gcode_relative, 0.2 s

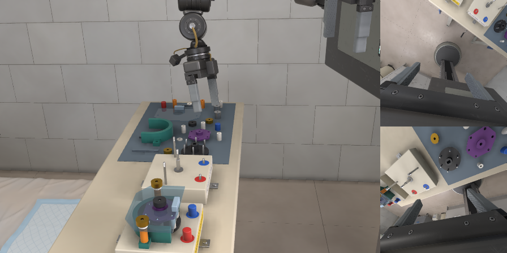R 460 -185 163, -8 31 -95, -57 -79 -21, 110. L 256 142 403, 0 0 -100, 0 -100 0, 110. Base. Camera 684 932 623, -14 -90 -42, -98 18 -4

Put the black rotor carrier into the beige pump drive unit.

T1 G91 G1 X13.3 Y-11.4 Z-3.8 A-7.7 B-2.7 C8.0 S110.0
